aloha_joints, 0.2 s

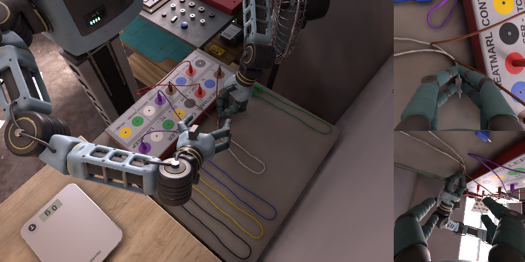R joints 69 30 -65 60 -53 87 -5, 533 -65 170, -30 81 -50, -90 -42 -15, 84, tips 19 -51 131, 19 50 131, -19 50 131, -19 -50 131. L joints 86 33 -107 82 -68 64 -150, 482 89 25, -19 -32 -93, -97 22 12, 0, tips 19 3 132, 19 -7 132, -19 -11 130, -19 11 131. Torso joints 731. Base. Camera 745 -327 751, -34 35 -87, 77 64 -4
[1.504, 0.570, -1.875, 1.433, -1.184, 1.120, -2.624, 0.00, 0.019, 0.003, 0.132, 0.019, -0.007, 0.132, -0.019, -0.011, 0.130, -0.019, 0.011, 0.131, 1.200, 0.521, -1.128, 1.041, -0.931, 1.514, -0.096, 0.76, 0.019, -0.051, 0.131, 0.019, 0.050, 0.131, -0.019, 0.050, 0.131, -0.019, -0.050, 0.131, 0.731, 0.000, 0.000, 0.000]

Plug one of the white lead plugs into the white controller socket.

[1.541, 0.656, -1.858, 1.473, -1.156, 1.138, -2.643, 0.00, 0.019, -0.010, 0.125, 0.019, 0.013, 0.122, -0.019, 0.003, 0.124, -0.019, -0.005, 0.123, 1.197, 0.521, -1.129, 1.042, -0.933, 1.511, -0.098, 0.76, 0.019, -0.051, 0.131, 0.019, 0.050, 0.131, -0.019, 0.050, 0.131, -0.019, -0.050, 0.131, 0.733, 0.000, 0.000, 0.000]
